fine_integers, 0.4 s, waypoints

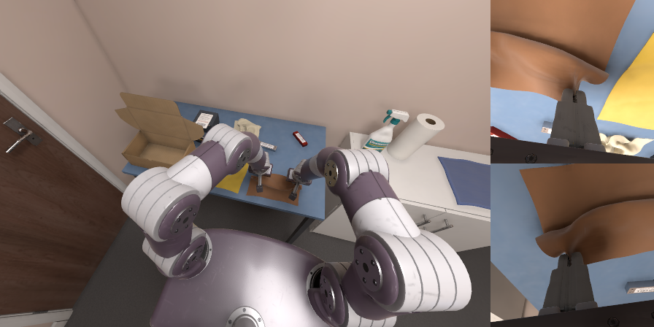R 472 -101 887, 37 0 -93, 0 100 0, 2. L 475 58 888, 38 0 -93, 1 100 0, 2. Base. Camera 12 17 1629, 55 14 -82, 24 -97 0
47190,-10134,88705,23,27622,-53,248,47480,5796,88767,166,27523,-1,230,0,0,0

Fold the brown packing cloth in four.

46767,-10117,88651,10,27635,466,323,47157,5933,88714,190,27536,-512,0,7,1,0
